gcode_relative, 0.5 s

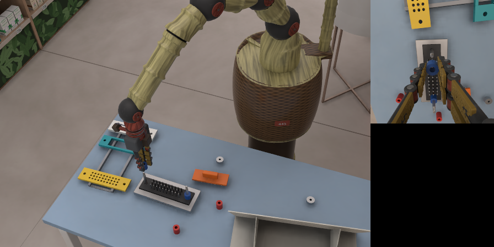R 446 -547 156, 0 1 -100, -91 41 1, 22. Base. Camera 1523 -297 1489, -69 -5 -72, 1 100 -8

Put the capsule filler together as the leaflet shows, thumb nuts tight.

G91 G1 X-3.2 Y-9.3 Z-20.6 A0.0 B0.0 C0.0 S16.2
